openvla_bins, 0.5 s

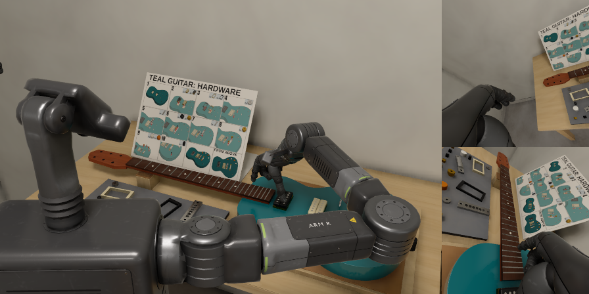R 126 109 1195, 3 86 51, -61 -39 69, 71, tips 15 -12 123, 16 105 124, 7 44 74, -10 40 66, -22 39 59. L -519 -151 980, 3 86 51, -1 51 -86, 96, tips 15 12 123, 21 -106 124, 4 -106 125, -13 -107 122, -28 -104 102. Base. Camera 817, -2 -86 -51

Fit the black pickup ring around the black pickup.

69 125 138 130 188 163 190 128 128 128 128 128 128 128 128 128 128 128 128 128 128 128 128 128 128 128 128 128 255 128 128 128 128 128 128 128 128 128 128 128 128 128 128 128 128 128 128
